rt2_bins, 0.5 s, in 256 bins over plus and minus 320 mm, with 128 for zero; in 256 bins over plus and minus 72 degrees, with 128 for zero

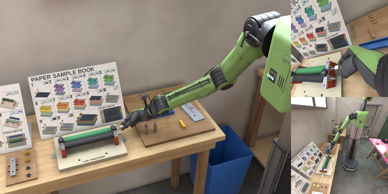R 482 -487 67, 85 19 -50, -5 -90 -44, 3, tips 14 34 124, 18 60 126, 7 45 63, -10 43 56. Base. Camera 726 631 1052, -25 -77 -58, -95 31 -1

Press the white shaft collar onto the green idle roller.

0 130 128 128 128 128 128 255 129 128 128 128 128 128 128 128 128 128 128 128 128 128 128
